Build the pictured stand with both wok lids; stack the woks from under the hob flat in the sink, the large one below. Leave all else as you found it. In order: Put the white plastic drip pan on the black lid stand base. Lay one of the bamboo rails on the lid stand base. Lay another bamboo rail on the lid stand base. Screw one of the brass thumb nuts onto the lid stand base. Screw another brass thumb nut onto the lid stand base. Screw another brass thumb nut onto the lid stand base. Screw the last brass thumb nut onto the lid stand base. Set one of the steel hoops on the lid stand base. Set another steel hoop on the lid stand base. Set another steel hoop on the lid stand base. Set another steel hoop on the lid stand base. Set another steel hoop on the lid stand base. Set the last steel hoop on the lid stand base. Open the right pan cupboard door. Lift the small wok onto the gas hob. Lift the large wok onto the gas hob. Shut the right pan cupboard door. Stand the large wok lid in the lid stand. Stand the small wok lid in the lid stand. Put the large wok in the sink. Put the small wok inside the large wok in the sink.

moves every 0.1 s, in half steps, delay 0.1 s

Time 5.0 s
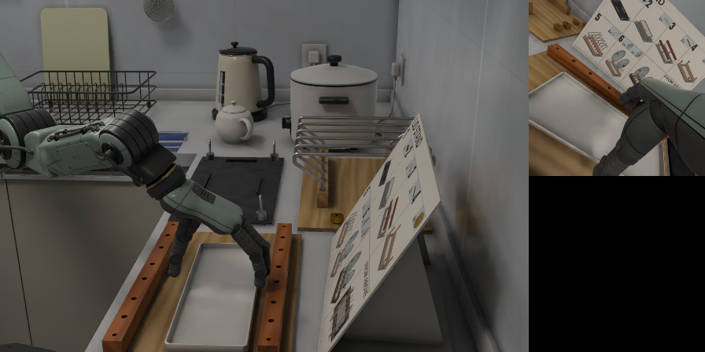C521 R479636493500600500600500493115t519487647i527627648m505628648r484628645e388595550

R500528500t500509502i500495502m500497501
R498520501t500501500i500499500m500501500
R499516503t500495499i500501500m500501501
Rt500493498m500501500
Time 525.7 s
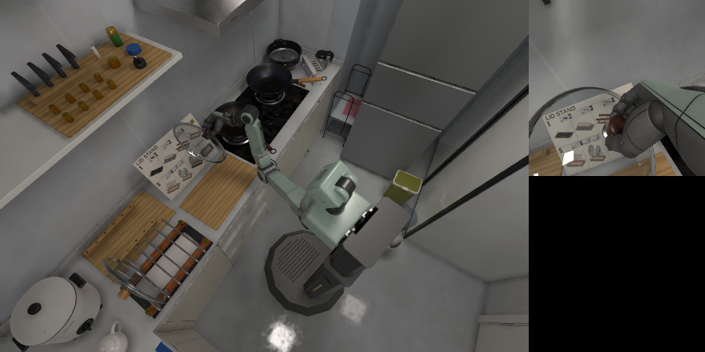C560 R421744448431558458453507588027t518532648i530577650m507578650r486552568e497789418

R477504398479490529500
R477504398479488527500
R475504396480488525500
R475506396478488524500
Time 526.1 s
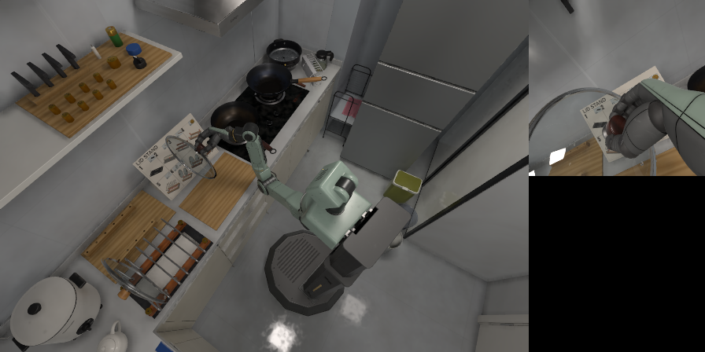C560 R416744425425536445445509583027t518532648i530577650m507578650r486552568e497803408

R475506396480488522500
R477504398481488521500
R478504399481488518500
R478504399482488516500
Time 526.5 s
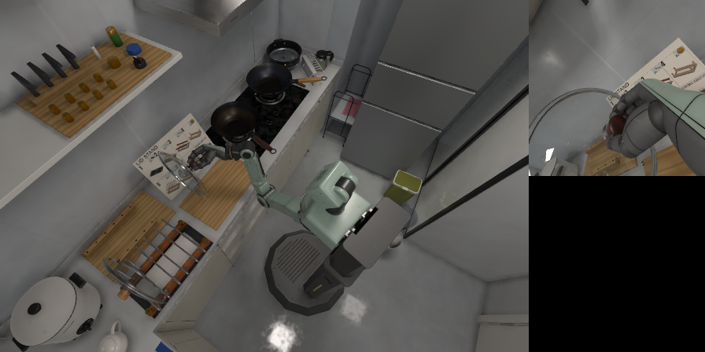C560 R410745402425516435436511576027t518532648i530577650m507578650r486552568e496815394

R477504398482486516500
R478504396484486515500
R478506396485488513500t506534488
R480506398485488511500
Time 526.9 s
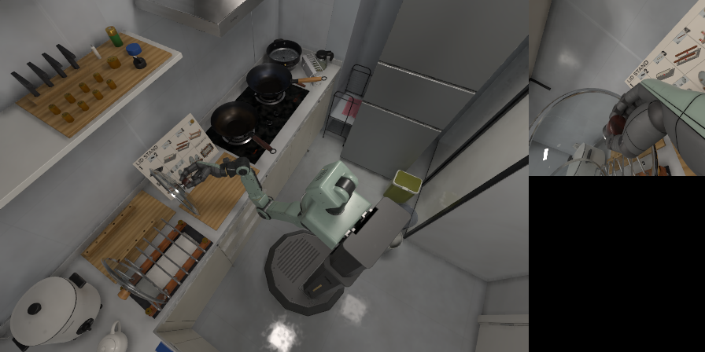C560 R406746379431500428428513568027t518532648i530577650m507578649r486552568e496824380

R480506398486486509500
R480508400488486508500
R481512405489488506500
R484514413493490505500
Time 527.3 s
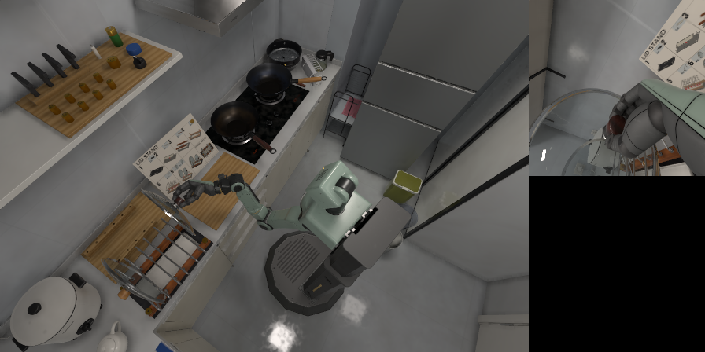C560 R401748356439490422421515560027t518532648i530577650m507578649r486552568e496830366

R488512427497492503500
R494506459499494501500
R499500489
hold
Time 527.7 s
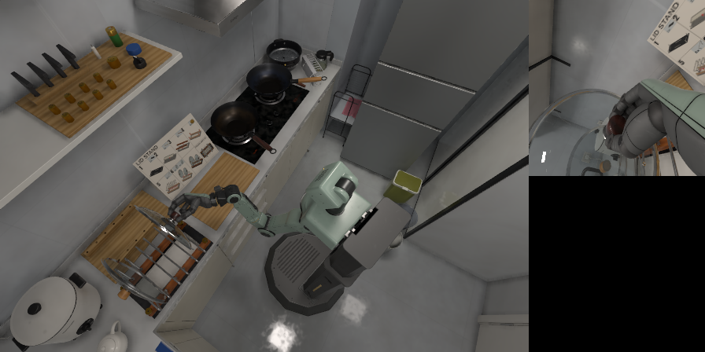C560 R399750343443488419418515555027t518532648i530577650m507578649r486552568e497832358

R501496501497500500500
hold
R501498499499500501500
R501498501
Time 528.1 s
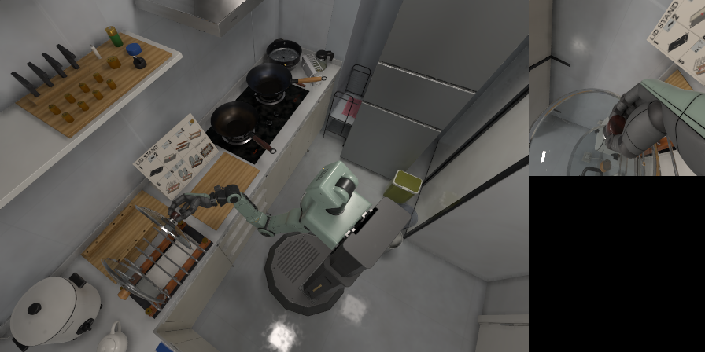C560 R399750343443487419418515555027t518532648i530577650m507578649r486552568e497832358

R501500501497500503500
R497516500t507535488i498482494m500484494
R494534500496500502500
R496542499
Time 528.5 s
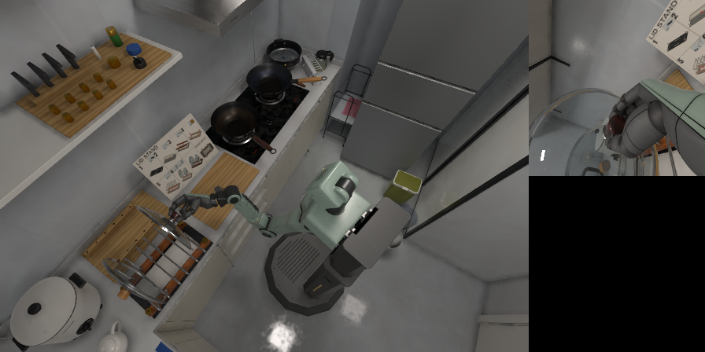C560 R398753343443486419418515555027t519532648i530576650m507578649r486552568e499833357

R497540497
R498536496
R498538496
R498538496499502501500
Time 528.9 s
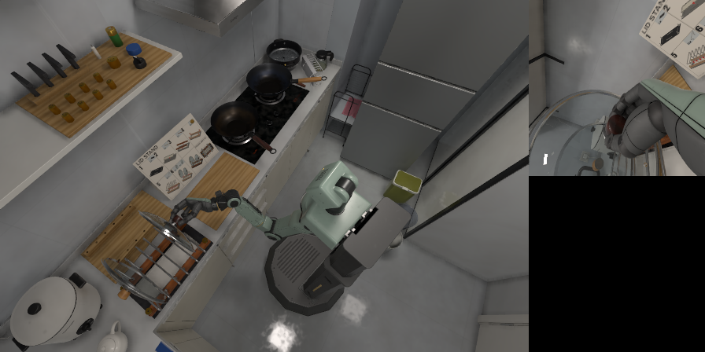C560 R398762343443485419418515555026t519532649i531576650m508577649r486552568e506837355

R500536497
R500536497499500501500
R498538496
R498536496
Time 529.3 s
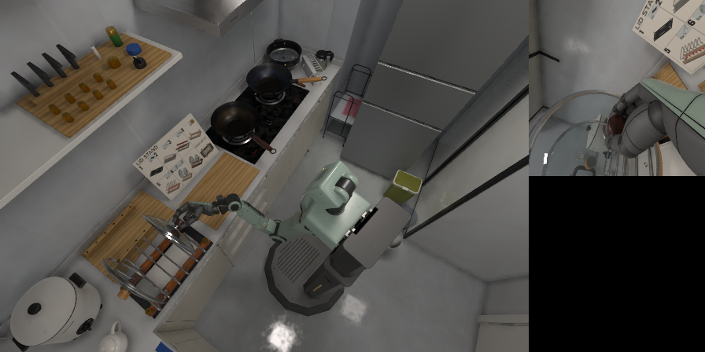C560 R397771342443485419418515555026t519532649i531576650m508577649r486552568e512840352

R498530496
R500526497
R500522497
R500518497
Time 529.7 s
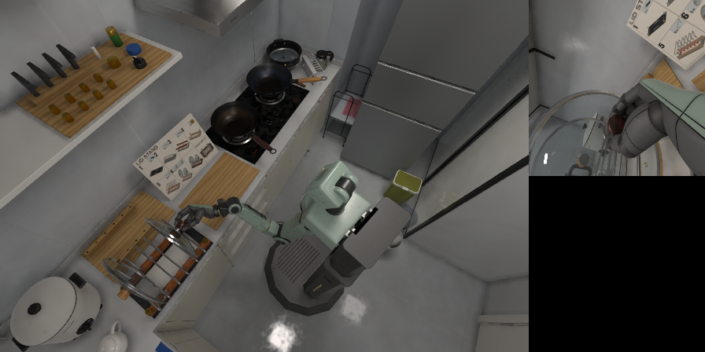C560 R397779341443485419418515555026t519532649i531576650m508577649r486552568e517842350

R499514499
R500506500
Rt505535487m500485495
hold
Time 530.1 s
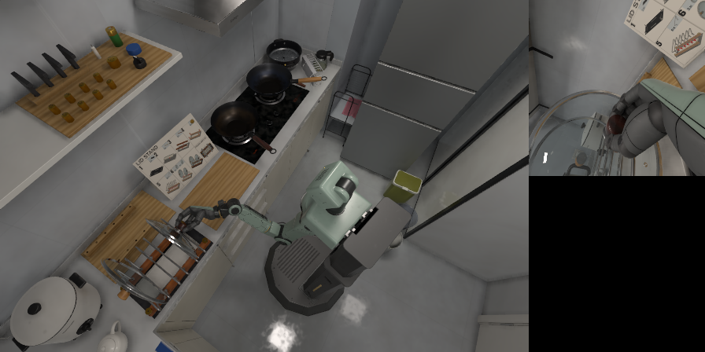C560 R396781341443485419418515555026t520531649i531576650m508577649r486552568e519843349

hold
R500500500500500500500t502518495i499491497m500492498
Rt500499500i500499500m500499500
Ri500501500m500500499
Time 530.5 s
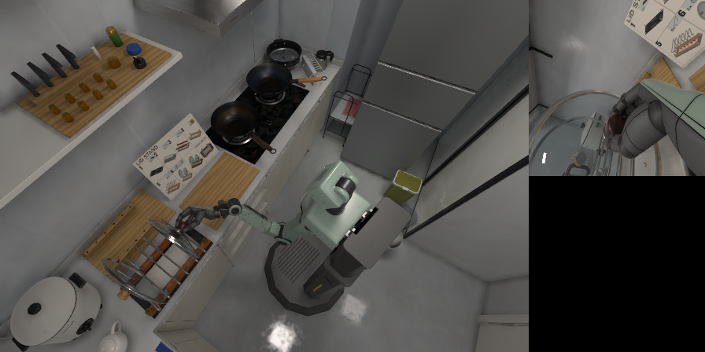C560 R396781341443485419418515555027t520531648i531577650m508578650r486552568e519843349

Rm500501500
Rt500501500i500501500
Rt501500500i500501500m500501500
Rt500496500i499505500m500505500r500500501
Rt500493500i500509500m500510500r500498505
Rt500491500i500512500m500512500r500499506
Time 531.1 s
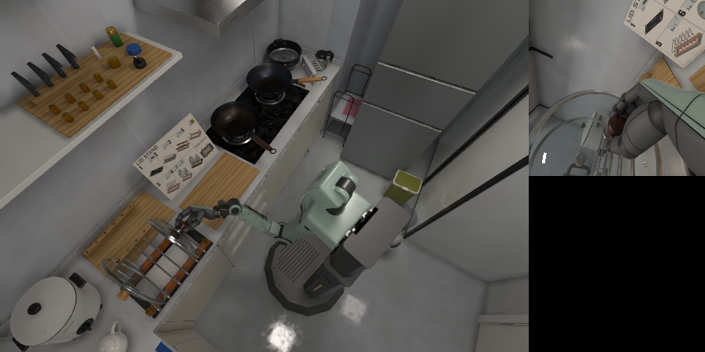C560 R396781341443485419418515555033t520528649i531579650m508581650r486552568e519843349

Rt500491500i500512500m500511500r500499506
Rt500491500i500511500m500510500r500499506
Ri500508500r500498505
Rr500498504
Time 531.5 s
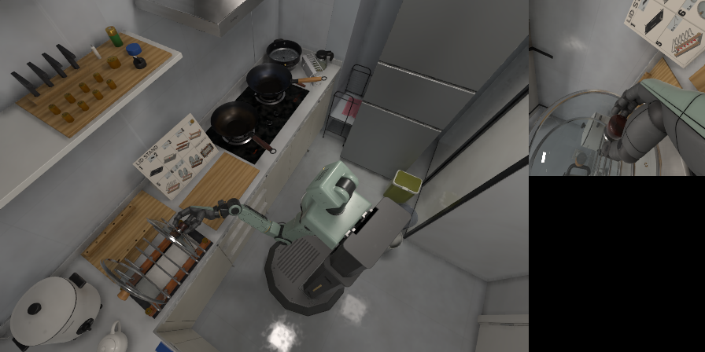C560 R396781341443485419418515555058t519517649i531594650m508595650r486550575e519843349

hold
hold
Rr500500501
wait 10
R506502508
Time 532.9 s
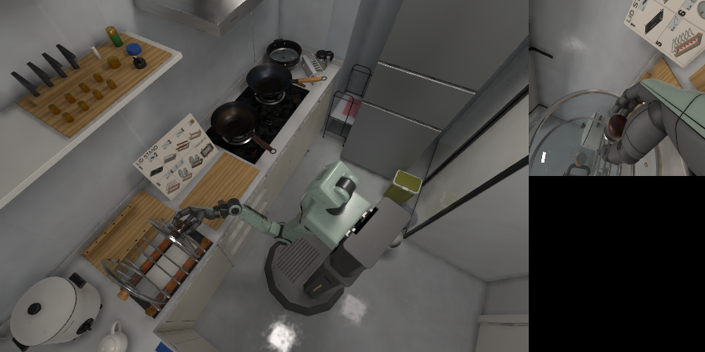C560 R396781341443485419418515555066t519514649i531598650m508598650r486548580e519843349

R517504523
R524506533
R526508537
R520506529
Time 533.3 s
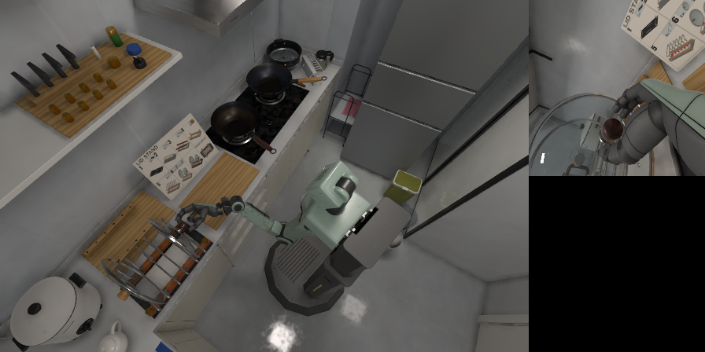C560 R400782346443485419418515555066t519514649i531598650m508598650r486548580e521843350

R510502512
hold
hold
hold
hold
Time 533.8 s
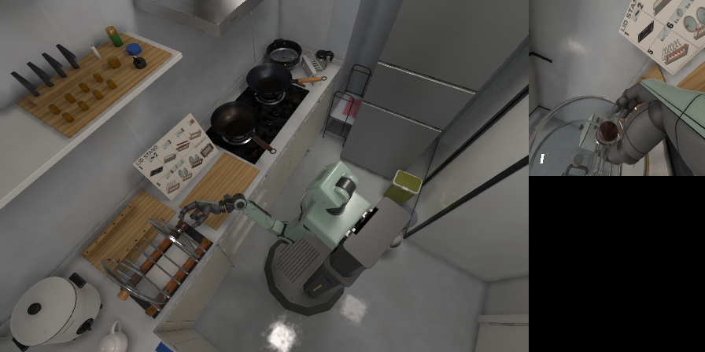C560 R402783349443485419418515555066t519514649i531599650m508598650r486548580e523844351

hold
R499502501
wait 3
R510490528508504500500
R518478557517510499500
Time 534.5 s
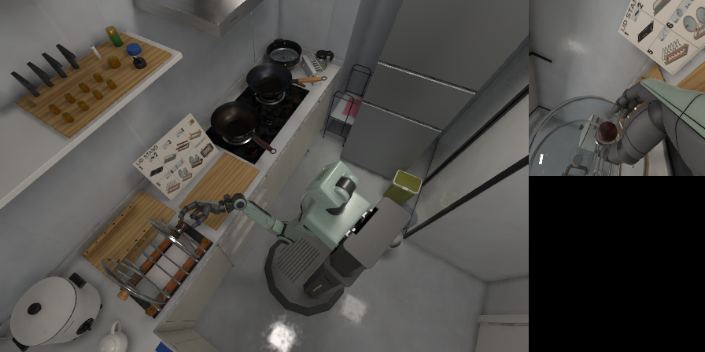C560 R402783349443485419418515555066t519514649i531599650m508598650r486548580e523844351

R525470579523514499500
R528466591525514499500
R530466592527514497500
R530464592527516497500
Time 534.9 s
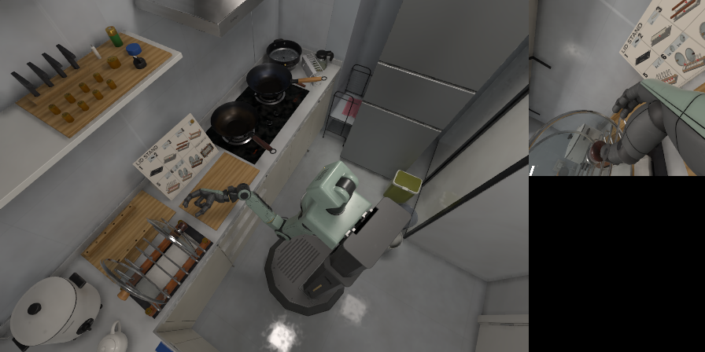C560 R407778365436498424424506564066t519514649i531599650m508598650r486548580e520842357

R530464592527516497500
R530464592527516494500
R530464592525518493500
R530464589525518493500
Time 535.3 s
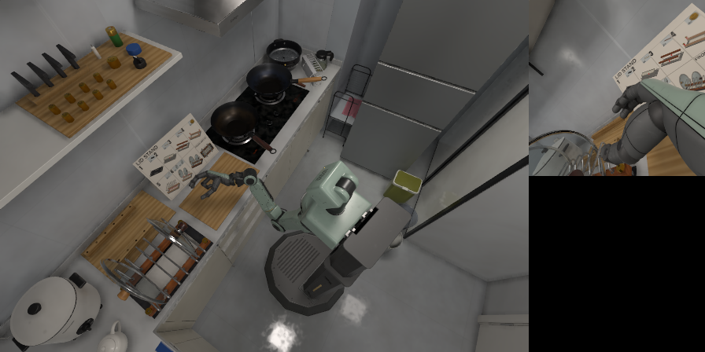C560 R413771386427515433432494573066t519514649i531599650m508598650r486548580e515838369

R530464589525516490500
R531464591525516490500
R531464591524518489500
R531464588522518488500
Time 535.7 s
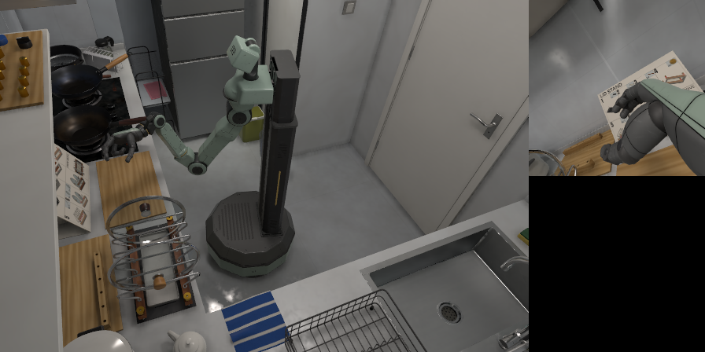C547 R360787540496531405401483499066t519514649i531599650m508598650r486548580e433854600

R447464577523518511500
R448466575523520511500
R453470567521518508500
R462476554515514506500
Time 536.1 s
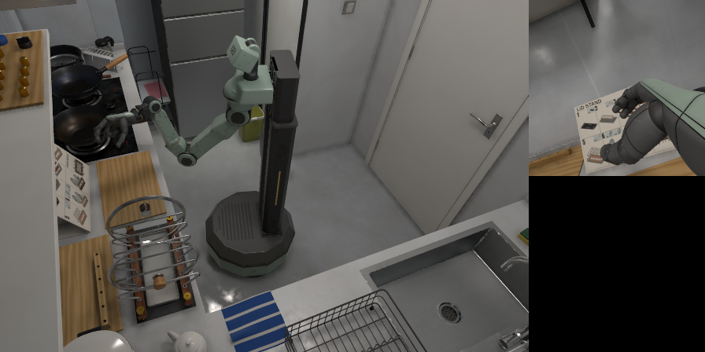C547 R347780558480546414404475509066t519514649i531599650m508598650r486548580e421845606

R479486530510508503500
hold
hold
hold
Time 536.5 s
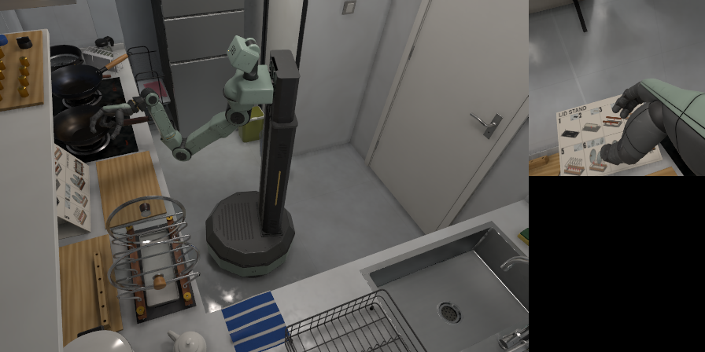C547 R342777565473552419405471513066t519514649i531599650m508598650r486548580e416840609

R500500500
B499500494
B496500483
B493500471
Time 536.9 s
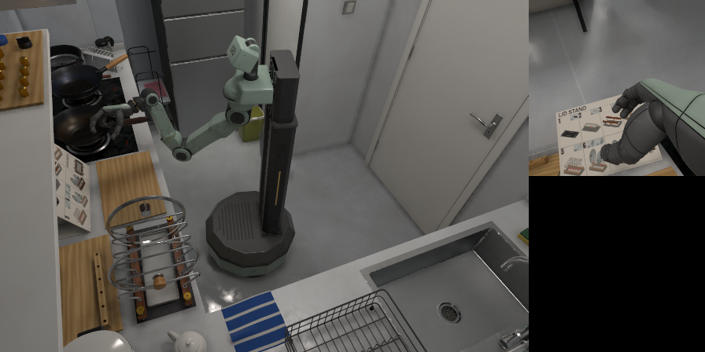C547 R341777566473552419405471513066t519514649i531599650m508598650r486548580e416840609

R502498504 B491500460
R502498504 B489500452
B487501445
B486501442
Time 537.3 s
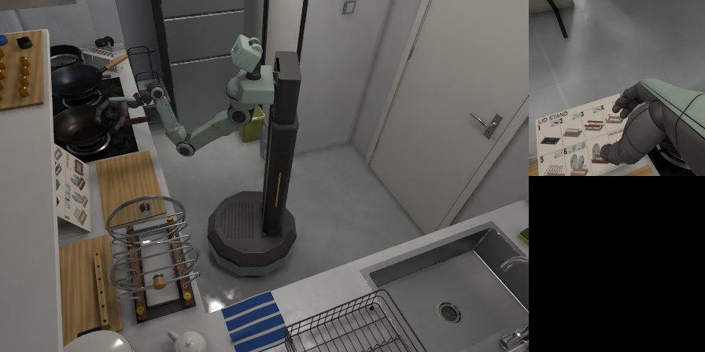C547 R342777586464552423407471524066t519514649i531599650m508598650r486548580e421840620

R502498502 B486501440
B487501442
B487501445
B488501450
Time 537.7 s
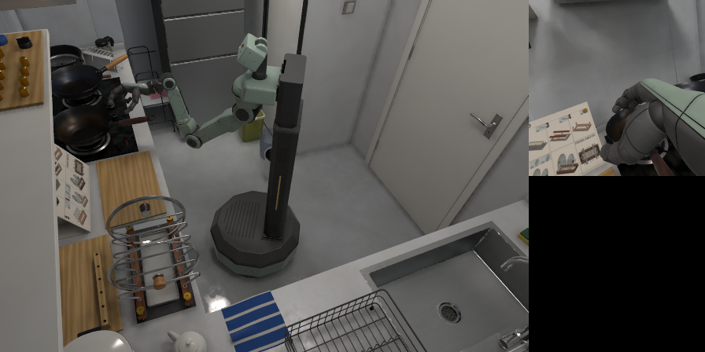C547 R347777617450552431413471540066t519514649i531599650m508598650r486548580e431840636

B490501458
R500500498 B493500468
B495500479
R496502498 B498500490
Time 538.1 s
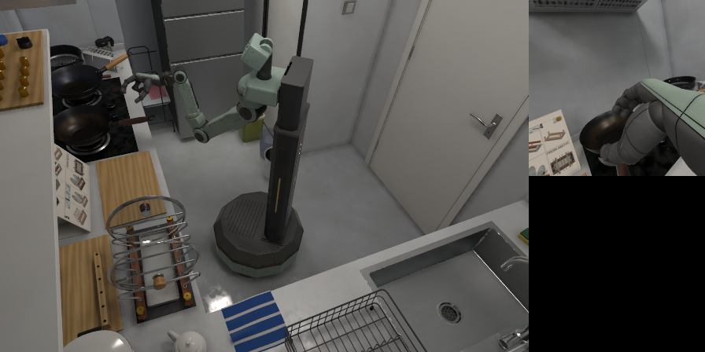C547 R354777638442552438419471551066t519514649i531599650m508598650r486548580e440840646

R498500496 B504500494
B514500489
B526500479
R495504506 B537499470
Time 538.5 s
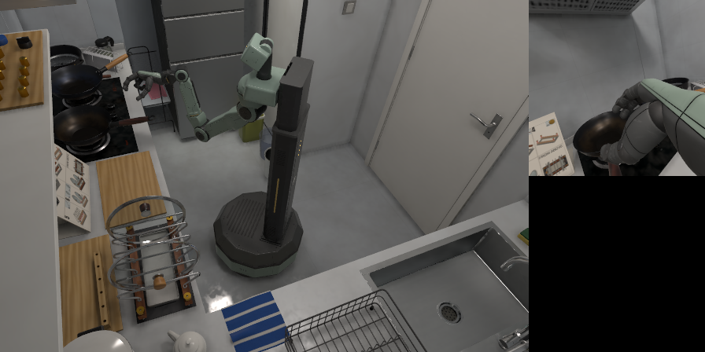C547 R354777643440552440421471554066t519514649i531599650m508598650r486548580e439840649

B545499462
B551498458
R500500502 B555498455
B556498454
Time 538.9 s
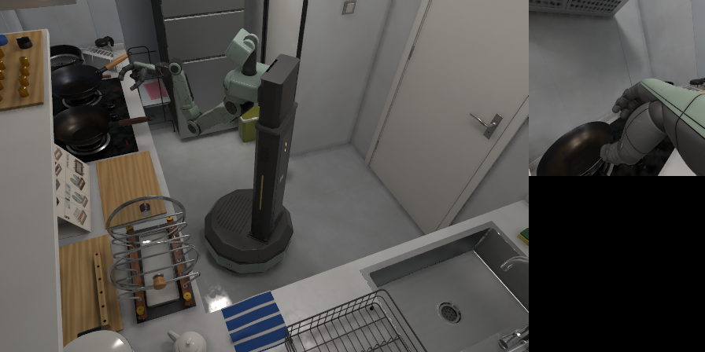C547 R341777668434552446427471562066t519514649i531599650m508598650r486548580e427840665

B555498455
B551498458
B545498463
B537499470
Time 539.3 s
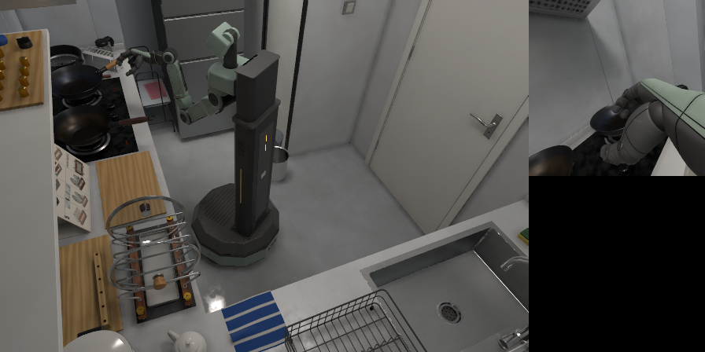C547 R329777702427552456436471571066t519514649i531599650m508598650r486548580e413840687

R502498496 B527499479
B515499488
R503498494
R503496494
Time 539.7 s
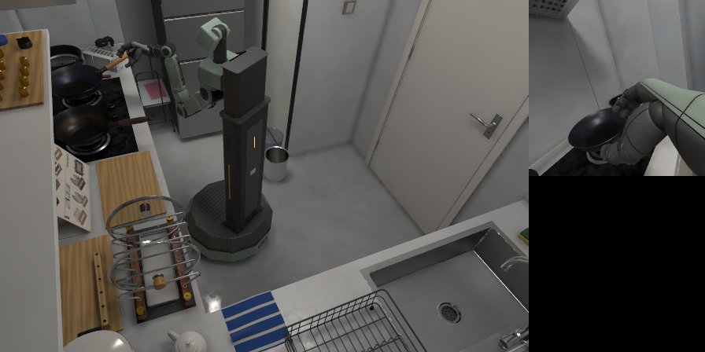C547 R324778720424552461441471576066t519514649i531599650m508598650r486548580e408840698

hold
hold
hold
hold
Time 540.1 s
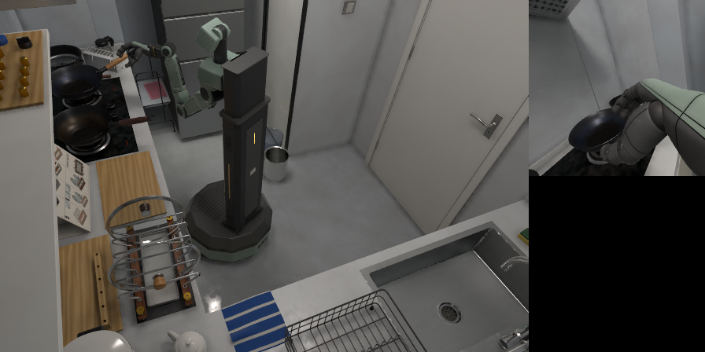C547 R324777719424552461441471576066t519514649i531599650m508598650r486548580e408840698

hold
Ri500501500
Rt500495501i499506501m500503501r500499503
Rt500486501i498516501m499512501r500497521
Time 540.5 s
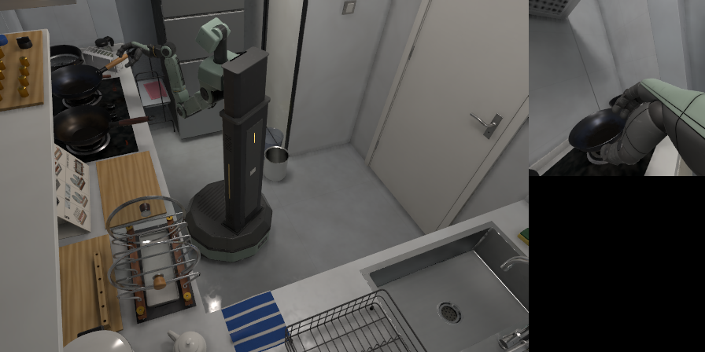C547 R324777719424552461441471576066t519514649i531599650m508598650r486548580e407840698

Rt500479500i497518501m498520501r498523554
Rt500479498i497516499m497522499r497563561
Ri498511498m498516499r498577540
hold
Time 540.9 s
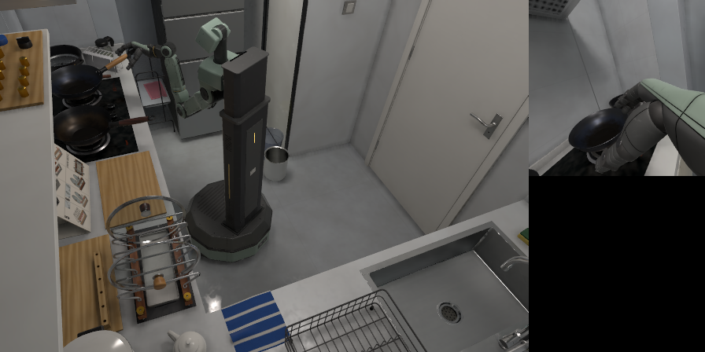C547 R324777719424552461441471576107t519493649i528619651m506618651r484569635e407840698

Rr500523499
Rr500508499
Rt518507501i501501500m500489501r500491501
Rt518513502i501498501m500485501r500488502
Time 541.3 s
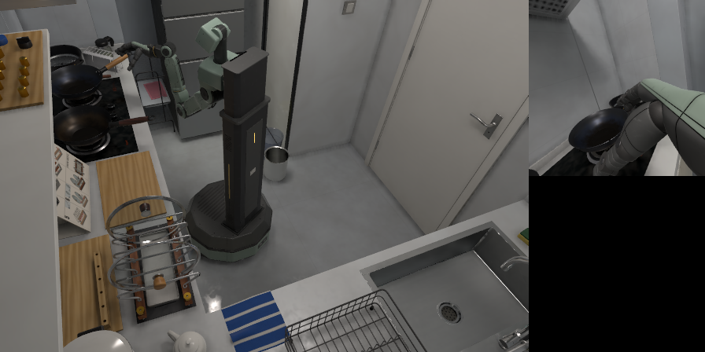C547 R324777719424552461441471576115t519487647i527625649m505626650r484624646e407840698

Rt517521502i501498500m500485500
Rt512522500i500500499m500488499r500493500
Rt509520499i500499500m500492499r500495499
Rt508516497i499493501r500496499
